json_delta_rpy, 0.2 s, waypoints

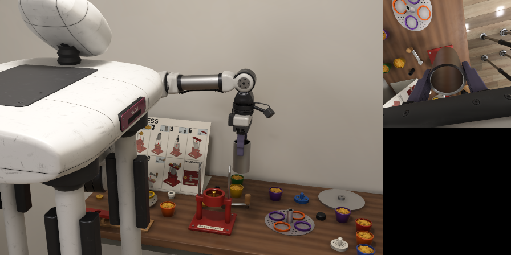R 615 -352 316, 0 0 -100, -100 1 0, 56. Base. Camera -791 -505 874, 92 21 -33, 23 -97 1

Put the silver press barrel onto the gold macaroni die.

{"arm": {"position": {"x": 24.8, "y": 51.9, "z": 25.2}, "rotation": {"roll": 0.1, "pitch": 0.0, "yaw": 0.0}, "grip": 0.42}, "base": {"forward": 0.2, "left": -0.2, "turn_left": 0.0}}
